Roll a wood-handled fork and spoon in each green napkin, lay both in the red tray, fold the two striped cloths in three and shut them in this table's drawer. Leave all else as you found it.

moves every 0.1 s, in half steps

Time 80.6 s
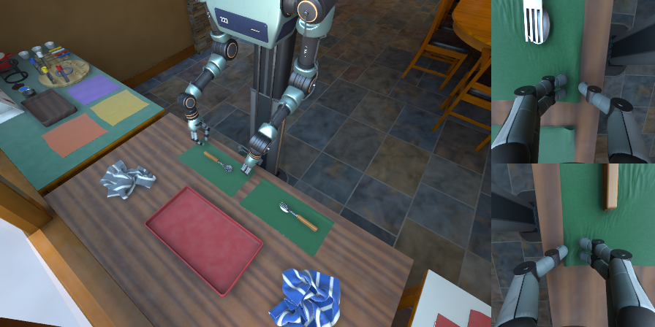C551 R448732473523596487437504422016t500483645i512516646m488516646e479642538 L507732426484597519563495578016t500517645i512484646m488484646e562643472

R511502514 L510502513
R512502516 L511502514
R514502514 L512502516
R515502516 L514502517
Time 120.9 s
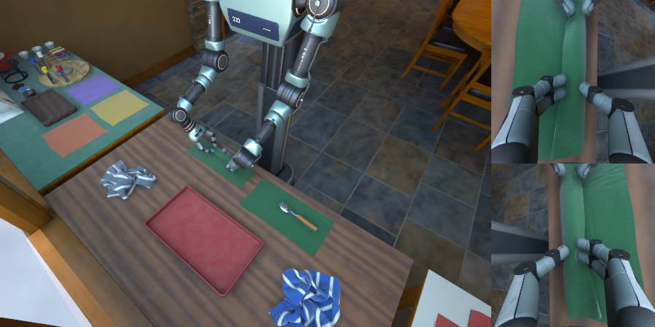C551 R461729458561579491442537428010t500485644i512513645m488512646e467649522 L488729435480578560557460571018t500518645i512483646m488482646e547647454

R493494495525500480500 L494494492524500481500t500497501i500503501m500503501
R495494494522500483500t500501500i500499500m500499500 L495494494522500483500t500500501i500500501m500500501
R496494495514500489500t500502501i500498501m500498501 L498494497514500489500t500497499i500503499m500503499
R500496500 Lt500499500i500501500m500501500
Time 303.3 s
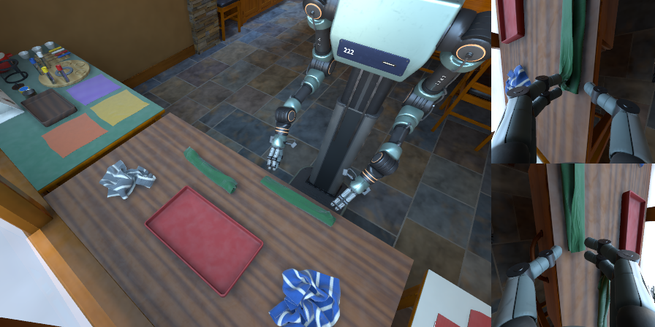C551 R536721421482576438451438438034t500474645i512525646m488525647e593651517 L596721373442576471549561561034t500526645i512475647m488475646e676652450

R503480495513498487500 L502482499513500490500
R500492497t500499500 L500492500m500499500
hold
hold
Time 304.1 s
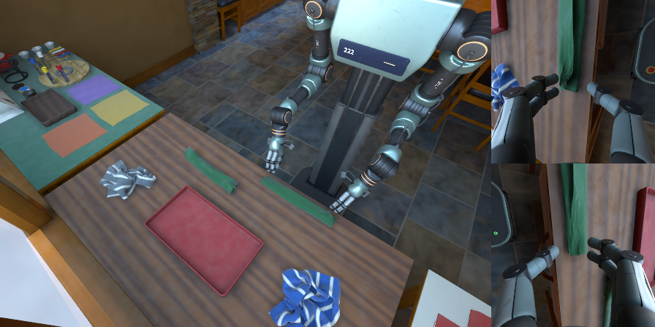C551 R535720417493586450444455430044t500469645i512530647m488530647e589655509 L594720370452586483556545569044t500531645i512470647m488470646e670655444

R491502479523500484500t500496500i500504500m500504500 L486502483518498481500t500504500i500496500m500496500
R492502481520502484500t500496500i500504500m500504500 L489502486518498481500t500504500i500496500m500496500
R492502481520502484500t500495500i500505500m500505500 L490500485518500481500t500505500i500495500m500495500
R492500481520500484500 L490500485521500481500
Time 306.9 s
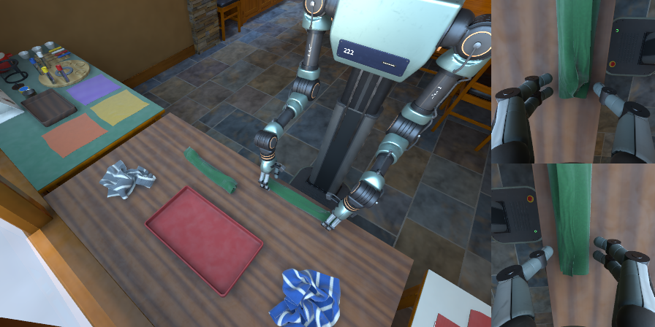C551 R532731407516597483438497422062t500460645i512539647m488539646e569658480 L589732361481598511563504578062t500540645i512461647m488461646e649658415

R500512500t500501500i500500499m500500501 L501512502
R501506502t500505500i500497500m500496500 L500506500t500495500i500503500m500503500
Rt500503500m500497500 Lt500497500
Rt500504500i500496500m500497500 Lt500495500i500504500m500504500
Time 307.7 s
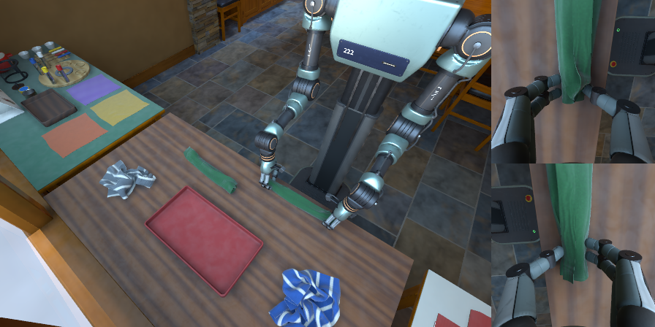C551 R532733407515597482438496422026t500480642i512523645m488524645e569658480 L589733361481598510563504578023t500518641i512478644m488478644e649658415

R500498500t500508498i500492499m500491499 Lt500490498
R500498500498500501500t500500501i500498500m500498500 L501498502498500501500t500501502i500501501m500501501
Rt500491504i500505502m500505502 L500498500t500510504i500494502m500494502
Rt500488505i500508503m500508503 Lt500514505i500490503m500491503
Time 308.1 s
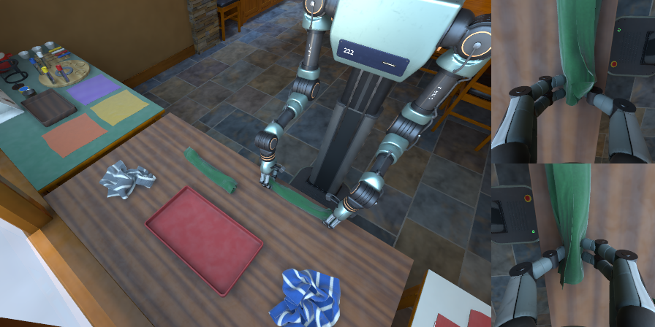C551 R531733407515597482438495422020t500483642i512519644m488520644e569658480 L589733361480598509563505578018t500516642i512482644m488481644e650658416

Ri500505502m500505502 Lt500510503i500494502m500494502
R501498502498500501500 L500498500500500503500t500505502m500497502
R501500502t500499500 L501500502t500500501i500502501m500501501
R501500502t500504499i500497500m500497500 Lt500495499i500503499m500503499
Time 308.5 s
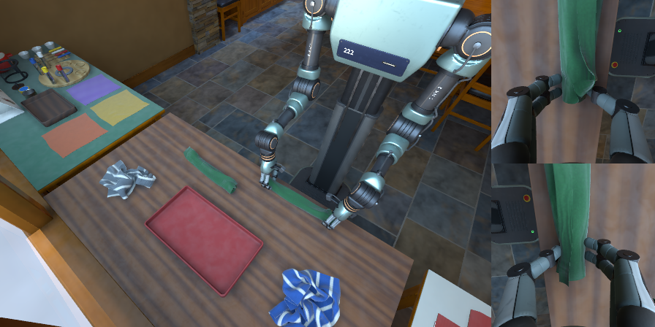C551 R531733407514597481438494422032t500475645i512524646m488524646e569658480 L589733361479597509563506578031t500524645i512476647m488476647e650658416

Rt500508498i500494499m500494499 Lt500489497i500508498m500508498
R500500500t500512497i500491498m500491498 L500500500498500501500t500482494i500513496m500513496
R500500500498500501500t500513496i500490497m500490497 Lt500483494i500513496m500513496
Rt500506499i500495499m500494499 Lt500490497i500510498m500510498
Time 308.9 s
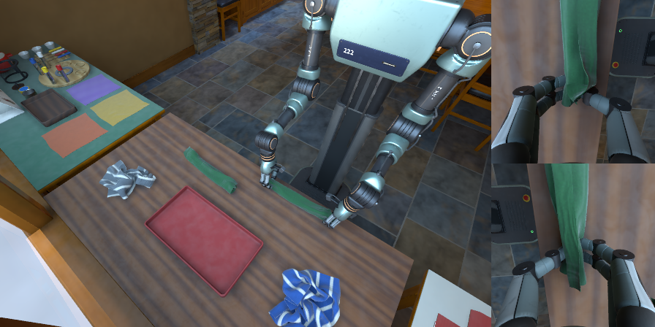C551 R531733407514597481438493422011t500487642i512515644m488516644e569658480 L588733361479597509562507578003t500508640i512487643m488488643e650658416

R501498502t500503500i500496500m500496500 Lt500500502i500503501m500502501
Rt500502500i500497500m500497500 L501498502498500501500t500503503i500501501
Rm500497500 Lt500501502i500501501m500500501
R501500502498500501500t500503500i500497500m500496500 Li500502500m500501500
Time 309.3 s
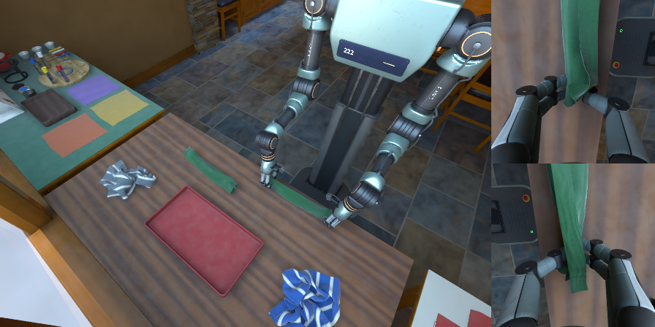C551 R531733407514597481438493422007t500489642i512513645m488513645e569658481 L588733361478597508562507578004t500509642i512488645m488488644e650658416

Rt500503500i500497500 Lt500498500i500503500m500502500
Ri500497500m500497500 L501498502498500501500t500497499i500503499m500503500
R500498500t500504499i500496499m500496499 Li500504499
Ri500496499m500496499 Lt500496499m500503499
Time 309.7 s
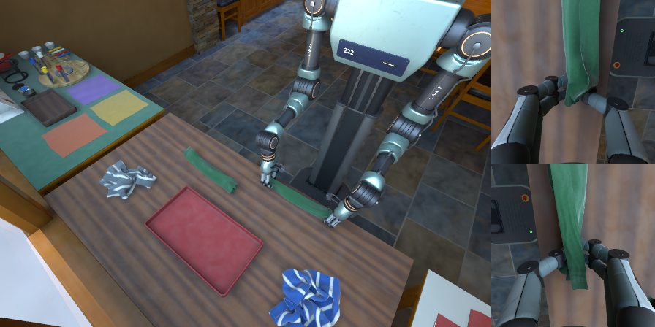C551 R531733407513597480438492422003t500491643i512511645m488511645e570658481 L588733361478597508562508578002t500508643i512490645m488490645e651658416

R500498500498500501500t500504499i500496499m500496499 L501500502i500504499m500503499
hold
Rm500496499 L501500502500500503500t500496499i500504499m500504499
Rt500505498i500496499
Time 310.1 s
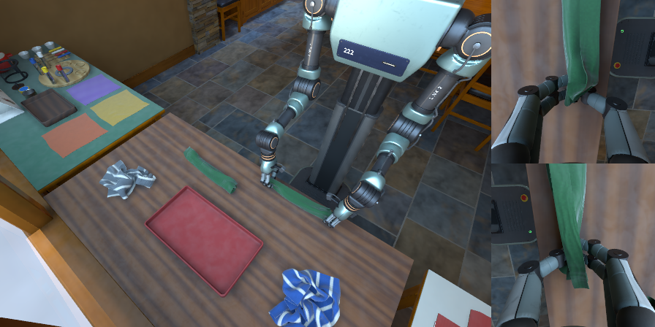C551 R531733407513597479438492422002t500491643i512510645m488510645e570658481 L588733361477597508562509578001t500508643i512490645m488490645e651658417

Rm500496499
Lt500493497i500507498m500506498
Ri500496499 Lt500491496i500508497m500507497
Lt500489495i500510496m500509497
Rm500496499 Lt500487494i500511496m500511496
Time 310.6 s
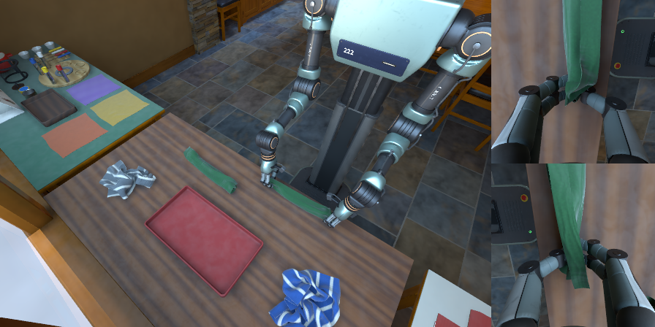C551 R531733407513597479438492422002t500491643i512510645m488510645e570658481 L588733361477597508562509578000t500507643i512491645m488491645e651658417

Lt500486493i500513495m500512495
Lt500485492m500513495
Rt500505499 Lt500484492i500514494
hold
R500494500498500501500t500506498 L500494497498500501500m500513494
R497486500497500502500i500495498m500495498 L499488496497500502500
R496482498494500502500 L498484494497500502500m500514494
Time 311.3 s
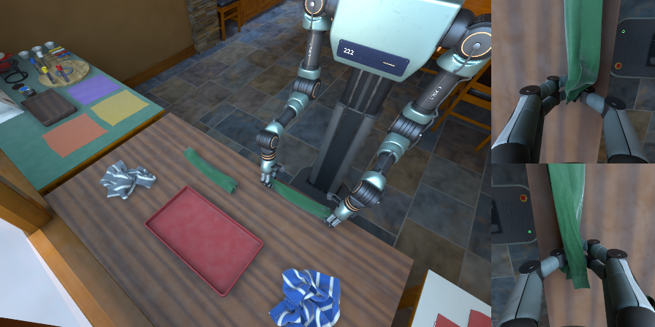C551 R531732406512597478438490422001t500492644i512510645m488509645e570658482 L588732360476597507562510578000t500507643i512491645m488491645e651658417

R495482497494500502500 L496482495495500504500t500489495i500510496m500509496
R495482497494500502500t500506498 L496480495497500505500t500495498i500505498m500505499
R496482498 L498482494497500505500
R496484498496500501500 L498482494i500506498
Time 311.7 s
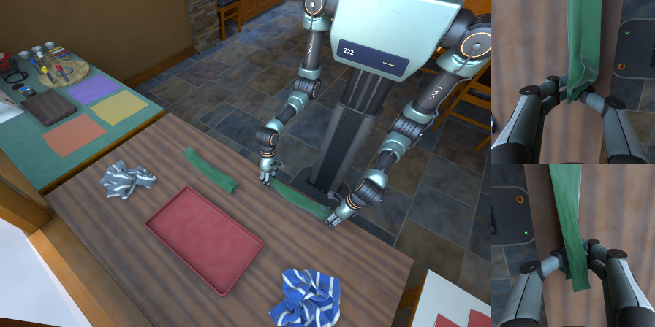C551 R530728405511596475438487423000t500492644i512510645m488509645e571658483 L587729359473596504562514577000t500507644i512491646m488491646e652658418

R495482497494500502500 L498482494497500502500t500494497m500505498
R496482498494500502500 L498482494497500505500
R496484498496500501500 L499484496
R499490498 Lm500505498
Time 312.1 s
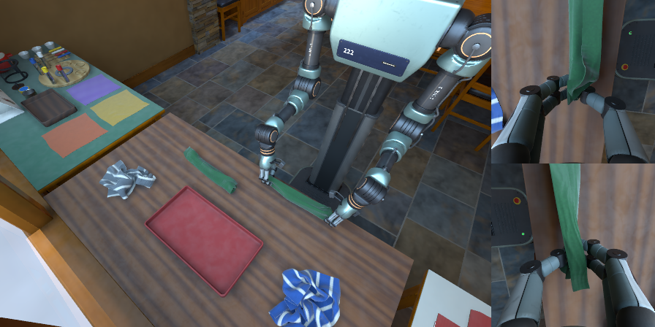C551 R529725404510595471438484423000t500492644i512510645m488509645e571658484 L587726358471596503562517577000t500507644i512491646m488492646e653658418

R500494500498500501500 L500494500498500501500
hold
hold
hold
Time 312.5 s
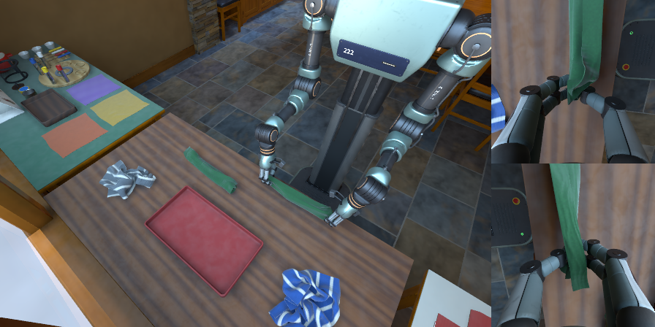C551 R529725404510595471438483423000t500492644i512510645m488509645e571658484 L586725358470595502561518577000t500507644i512491646m488492646e653658418

hold
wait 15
R493488495495500504500 L495488494495500504500
R487480487489498506500 L489478486492500509500
R485474484486498508500 L486472483490502510500
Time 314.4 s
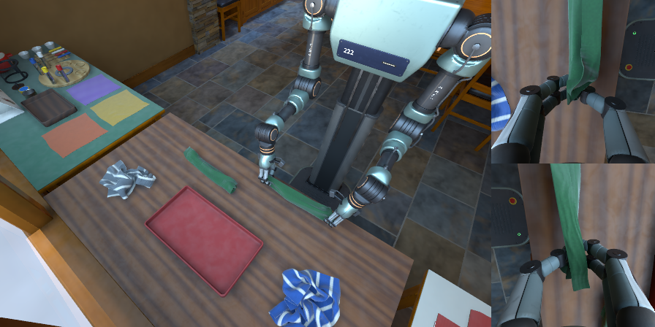C551 R527723403508594468439479424000t500492644i512510645m488509645e571658484 L585723356468595500561521576000t500507644i512491646m488492646e653658418

R488474484488500507500 L489474483490502510500
R488474484488500507500 L488474484489500511500
R488474484488500507500 L486474483490500513500
R486474485486498508500 L486474483490500513500
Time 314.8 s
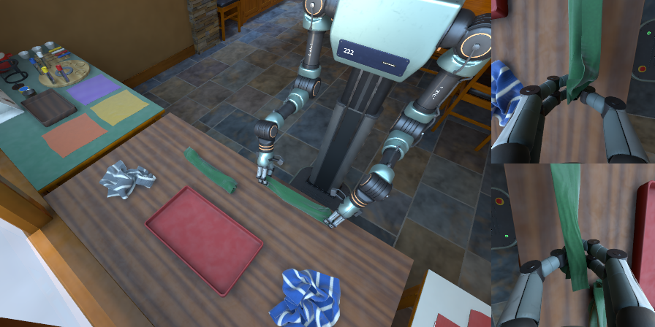C551 R524718399503591460441469426000t500492644i512510645m488509645e571658485 L582718352460592493559531574000t500507644i512491646m488492646e655658419

R486476485488500507500 L489476483490500510500
R491486492491500505500 L494484492
R498492497 L498492497497500502500
hold
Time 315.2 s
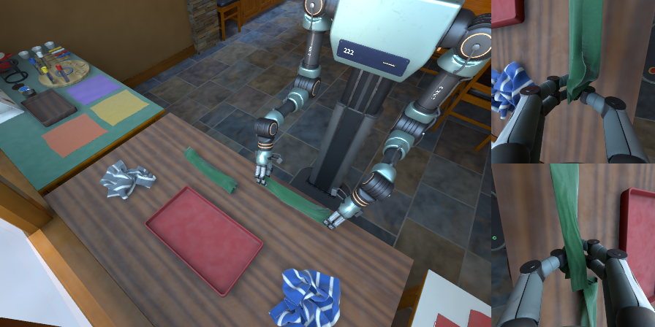C551 R522715396500589454442463428000t500492644i512510645m488509645e571658486 L580715350456589489558537573000t500507644i512491646m488492646e655659419

hold
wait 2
L502498503
hold
R500496503 L504496502
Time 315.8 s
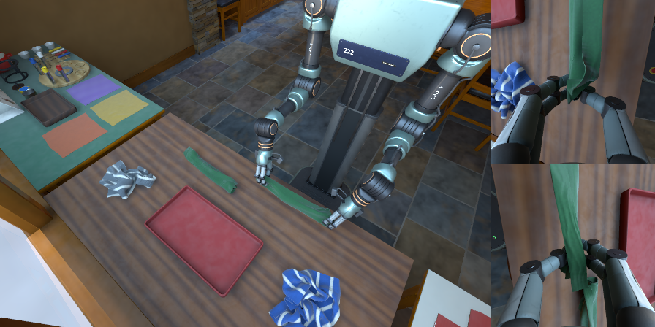C551 R522715396500589454442463428000t500492644i512510645m488509645e571658486 L580715350456589489558538572000t500507644i512491646m488492646e655659419

hold
hold
L501498502
hold
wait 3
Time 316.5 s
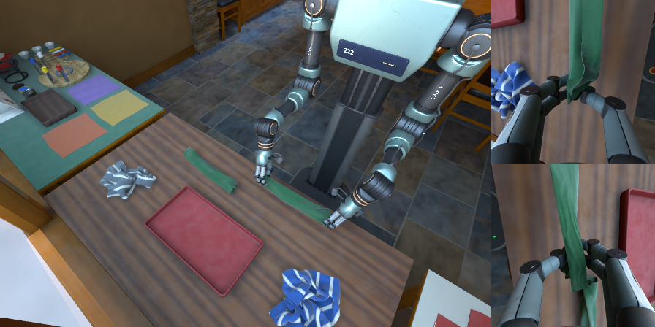C551 R522715396500589454442463428000t500492644i512510645m488509645e571658486 L580715350456589489558538572000t500507644i512491646m488492646e655659419

B502498500
B503496500
B503496500
hold
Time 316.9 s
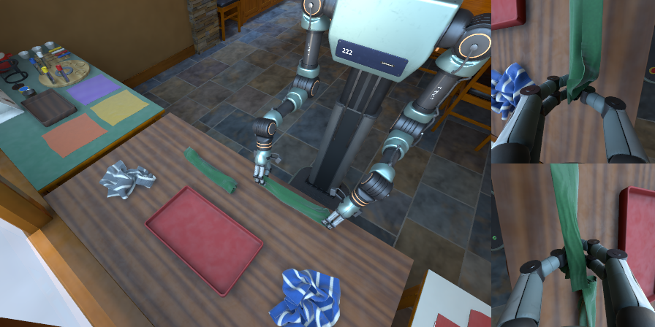C551 R521715396500589454442463428000t500492644i512510645m488509645e570658486 L579715350456589489558538573000t500507644i512491646m488492646e654659419

hold
hold
B501500500
B501499500
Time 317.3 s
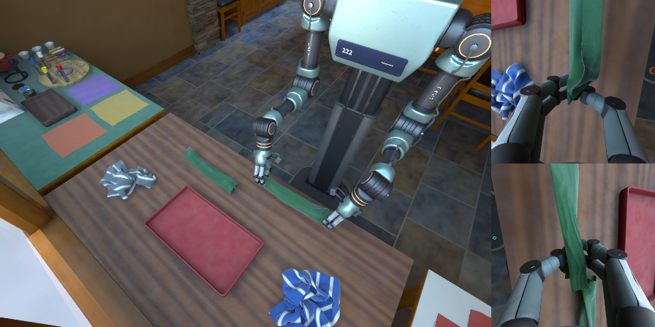C551 R521715396500589454442462428000t500492644i512510645m488509645e570658486 L579715350456589489558538572000t500507644i512491646m488492646e654659419

B502498500
R498500501
B502498500
B502498500
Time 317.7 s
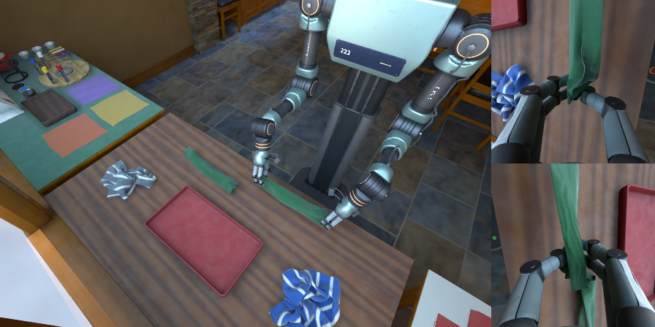C551 R520715396500589454442463428000t500492644i512510645m488509645e569658486 L578715350456589489558538572000t500507644i512491646m488492646e653659419

L504498502 B502497500
B502497500
B503497500
B503497500
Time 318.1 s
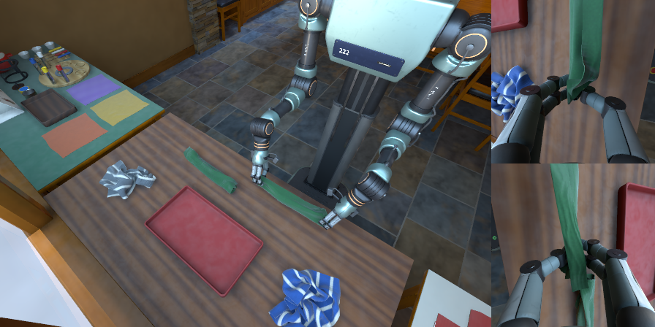C551 R518715396500589454442462428000t500492644i512510645m488509645e567658486 L576715350456589489558538572000t500507644i512491646m488492646e651659419

B503497500
B503497500
B503496500
B503496500
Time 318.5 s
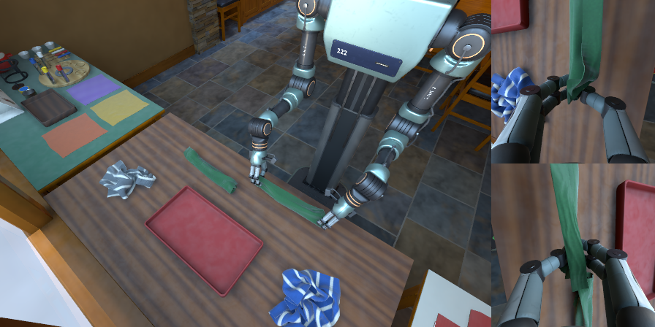C551 R516715396500589454442463428000t500492644i512510645m488509645e565658486 L574715350456589489558538572000t500507644i512491646m488492646e649659419

B504496500
B504496500
B504496500
B503496500
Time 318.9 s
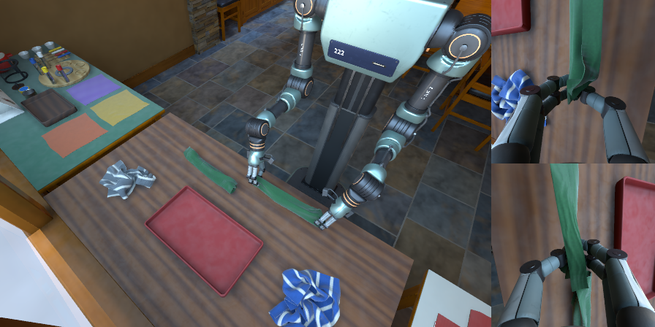C551 R514715396500589454442463428000t500492644i512510645m488509645e563658486 L572715349456589489558538572000t500507644i512491646m488492646e647659418

B504496500
B504496500
B504496500
B504496500
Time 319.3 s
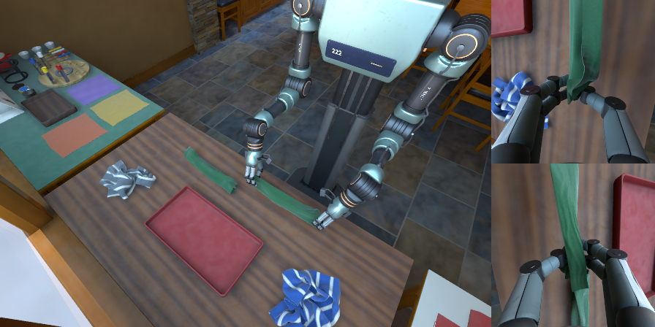C551 R512715396500589454442462428000t500492644i512510645m488509645e561658486 L570715349456589489558538572000t500507644i512491646m488492646e645659418

B504495500
B504495500
B503496500
B503496500
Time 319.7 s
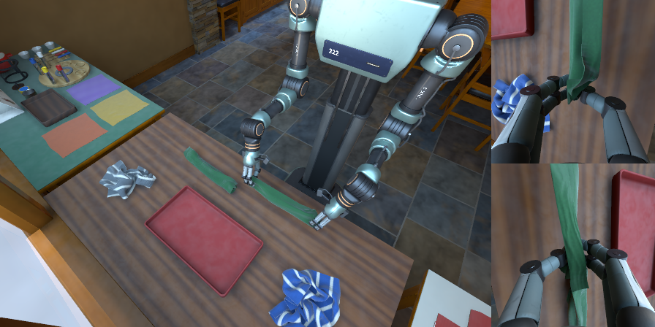C551 R509715396500589454442463428000t500492644i512510645m488509645e558658485 L567715349456589489558538572000t500507644i512491646m488492646e643659418

B504496500
B504496500
B503497500
B503497500
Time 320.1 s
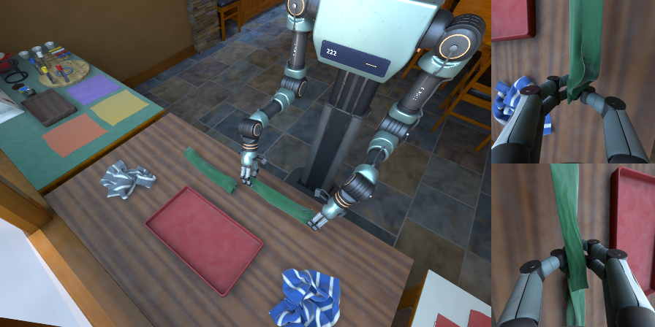C551 R507715395500589454442463428000t500492644i512510645m488509645e556658485 L565715349456589489558538572000t500507644i512491646m488492646e640659418

B503497500
B503496500
B503497500
B503497500
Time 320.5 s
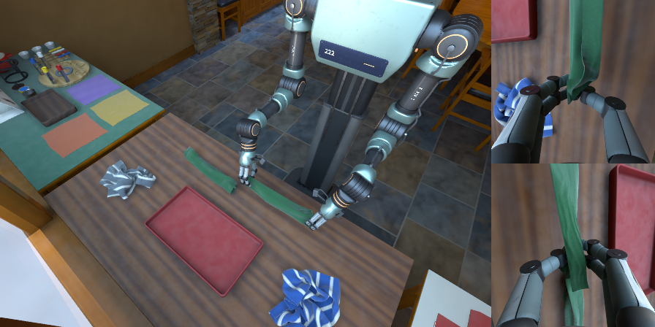C551 R506715395500589454442462428000t500492644i512510645m488509645e554658485 L564715349456589489558538572000t500507644i512491646m488492646e639659418

B502498500
B502497500
hold
B502498500
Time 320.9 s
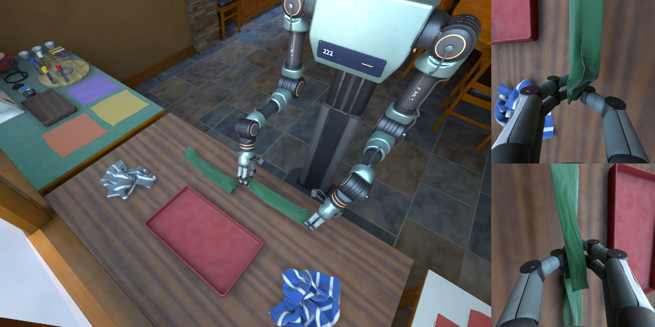C551 R504715395500589454442463428000t500492644i512510645m488509645e553658485 L562715349456589489558538572000t500507644i512491646m488492646e637659418

hold
B501499500
hold
B501499500
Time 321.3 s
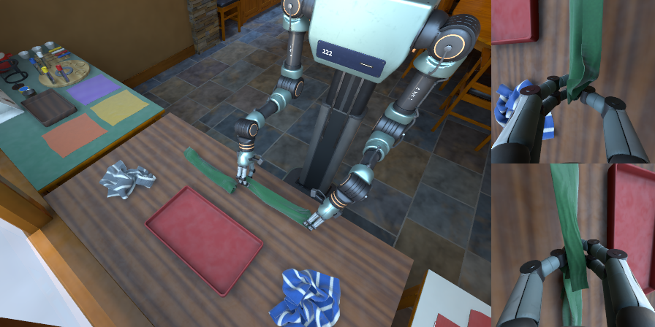C551 R504715395500589454442463428000t500492644i512510645m488509645e553658485 L562715349456589489558538572000t500507644i512491646m488492646e637659418

hold
hold
B502498500
B502497500
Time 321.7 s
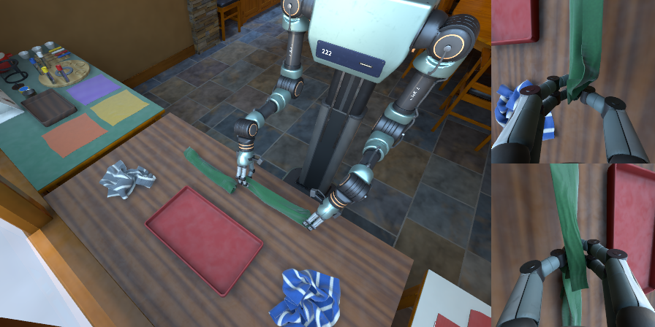C551 R503715395500589454442463428000t500492644i512510645m488509645e552658485 L561715349456589489558538572000t500507644i512491646m488492646e636659418

hold
hold
B501500500
B501499500
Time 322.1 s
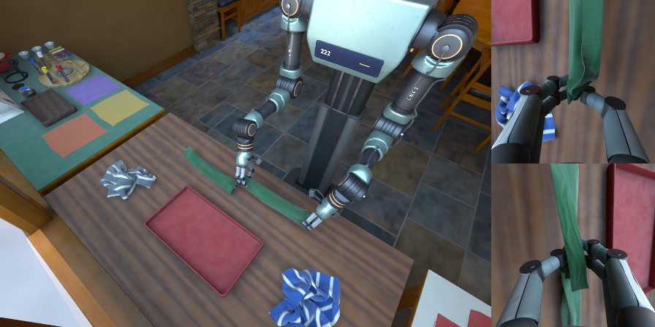C551 R502715395500589454442462428000t500492644i512510645m488509645e551658485 L560715349456589489558538572000t500507644i512491646m488492646e635659418

hold
B501499500
B502498500
hold
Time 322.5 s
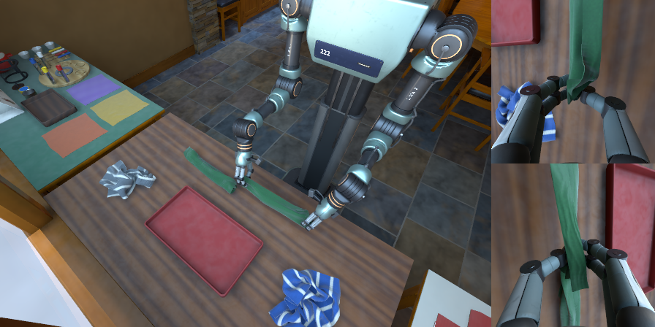C551 R502715395500589454442463428000t500492644i512510645m488509645e550658485 L560715349456589489558538572000t500507644i512491646m488492646e635659418

B502498500
B502498500
B503497500
B502497500
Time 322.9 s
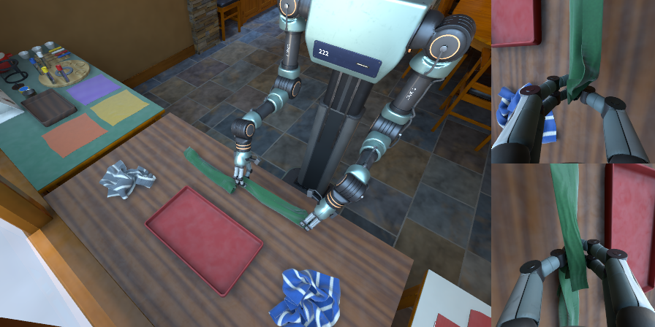C551 R500715395500589454442462428000t500492644i512510645m488509645e549658485 L558715348456589489558538572000t500507644i512491646m488492646e633659417

B503497500
B503497500
B503496500
B503496500
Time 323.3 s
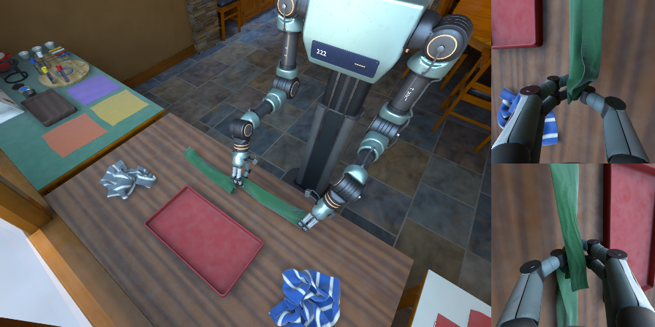C551 R498715395500589454442463428000t500492644i512510645m488509645e547658485 L556715348456589489558538573000t500507644i512491646m488492646e632659417

B503496500
B504497500
B504496500
B504496500
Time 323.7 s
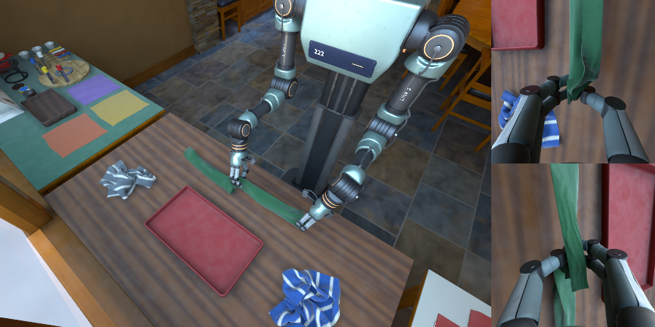C551 R496715395500589454442463428000t500492644i512510645m488509645e545658484 L554715348456589489558538572000t500507644i512491646m488492646e629659417

B503496500
B503496500
B504495500
B504495500
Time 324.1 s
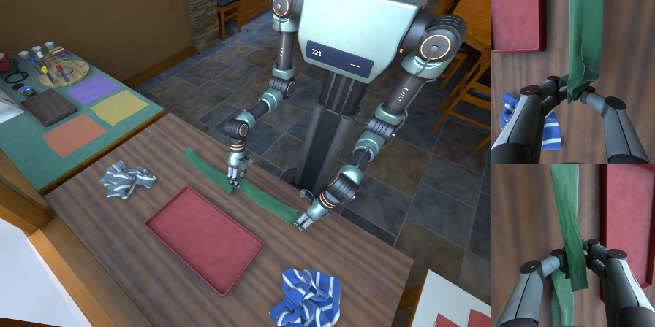C551 R494715395500589454442462428000t500492644i512510645m488509645e543658484 L552715348456589489558538572000t500507644i512491646m488492646e627659417

B504496500
B504496500
B504496500
B504496500
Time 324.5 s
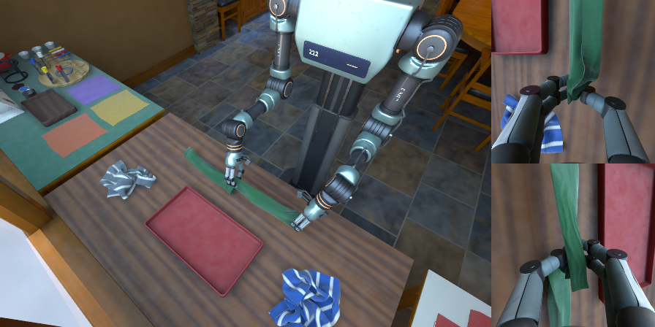C551 R492715394500589454442463428000t500492644i512510645m488509645e541658484 L550715348456589489558538572000t500507644i512491646m488492646e625659417

B503496500
B504496500
B503496500
B504496500
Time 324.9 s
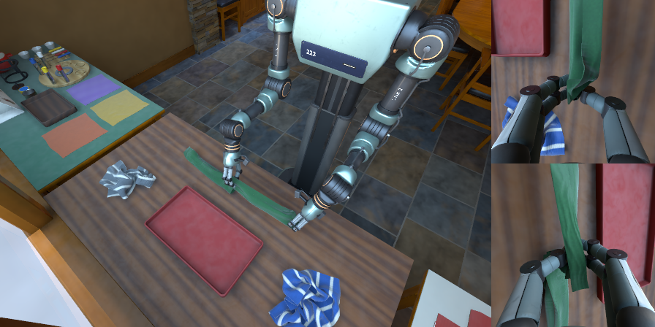C551 R489715394500589454442463428000t500492644i512510645m488509645e538658484 L547715348456589489558538572000t500507644i512491646m488492646e623659417

B503496500
B503497500
B503497500
B503497500
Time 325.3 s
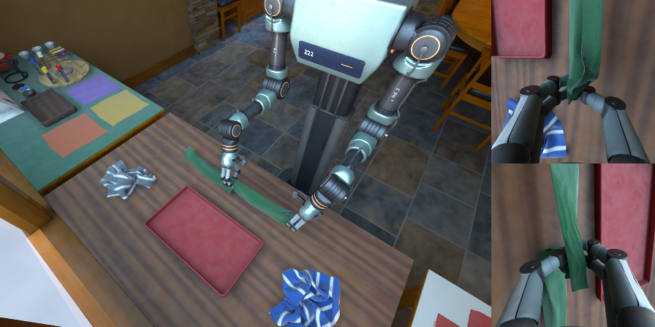C551 R487715394500589454442462428000t500492644i512510645m488509645e536658484 L545715348456589489558538572000t500507644i512491646m488492646e621659417

B502497500
B502497500
B502498500
B502498500
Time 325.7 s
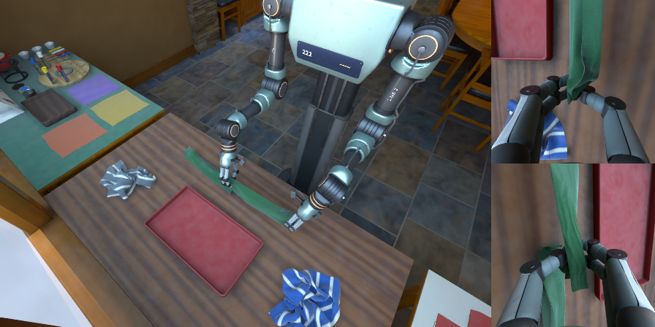C551 R486715394500589454442463428000t500492644i512510645m488509645e535658484 L544715348456589489558538572000t500507644i512491646m488492646e619659417

B502498500
hold
hold
B501499500
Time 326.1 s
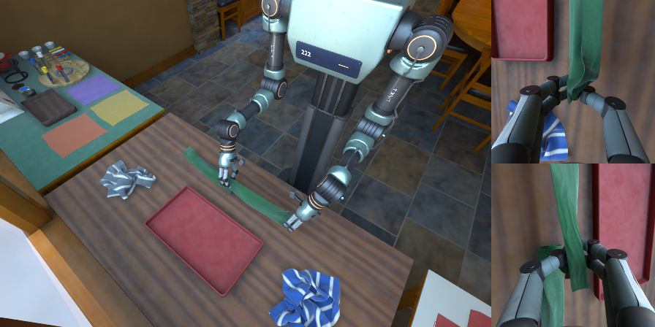C551 R485715394500589454442463428000t500492644i512510645m488509645e534658484 L543715347456589489558538572000t500507644i512491646m488492646e618659416

hold
hold
hold
B501498500
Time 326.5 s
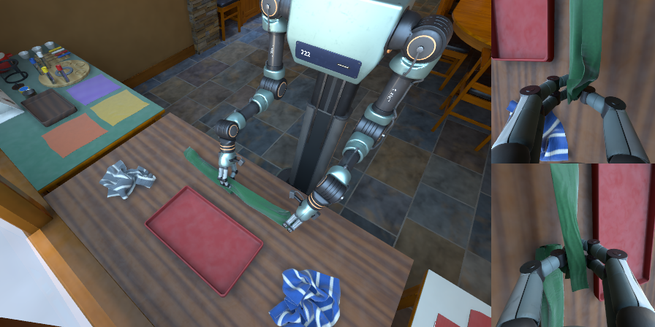C551 R485715394500589454442463428000t500492644i512510645m488509645e534658484 L543715347456589489558538572000t500507644i512491646m488492646e618659416

B502497500
B502498500
hold
hold
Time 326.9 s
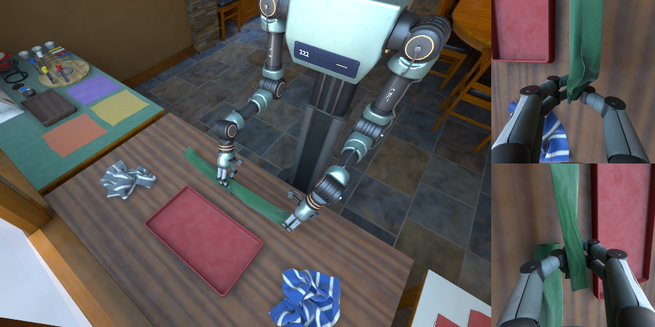C551 R484715394500589454442463428000t500492644i512510645m488509645e533658484 L542715347456589489558537572000t500507644i512491646m488492646e617659416

B501499500
hold
B501498500
B501498500
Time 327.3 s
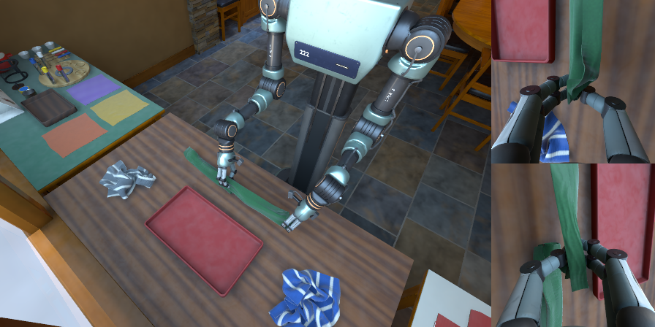C551 R484715394500589454442463428000t500492644i512510645m488509645e532658484 L542715347456589489558538572000t500507644i512491646m488492646e617659416

B502498500
B502498500
B502498500
B502498500
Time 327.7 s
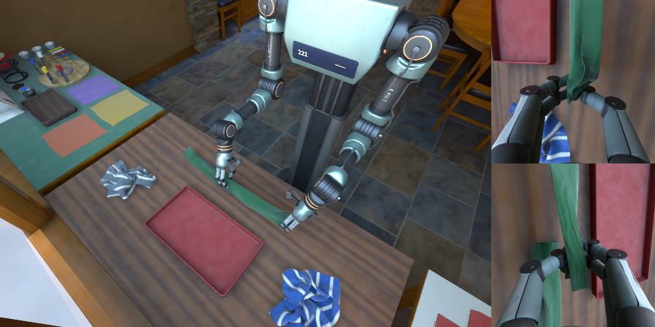C551 R482715394500589454442463428000t500492644i512510645m488509645e531658484 L540715347456589489558538572000t500507644i512491646m488492646e615659416

B503498500
B503497500
B503496500
B503496500
